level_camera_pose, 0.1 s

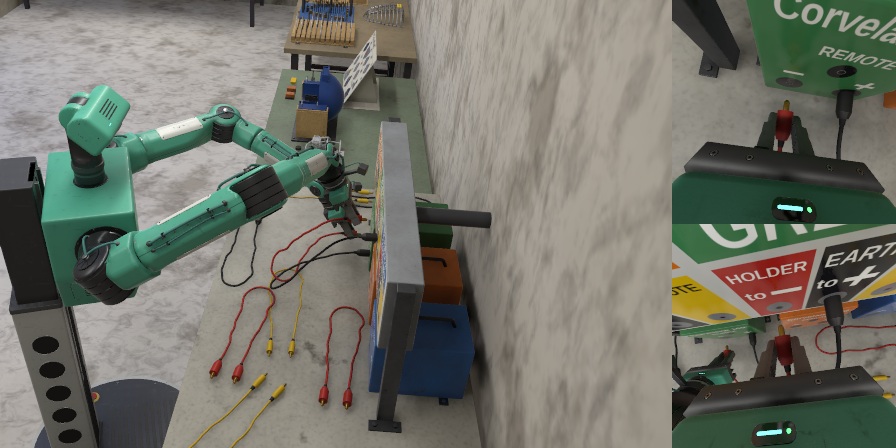R 124 1030 1496, 50 87 -2, -3 -1 -100, 22. L 131 1233 1702, 50 87 -3, -4 -1 -100, 22. Base. Camera 1287, 4 58 82, 100 -7 0
R531758624550587498497499400022 L533808676550587497496499400022 B500500500

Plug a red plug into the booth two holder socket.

R533758624549587497496499400000 L534809676548588498496500400000
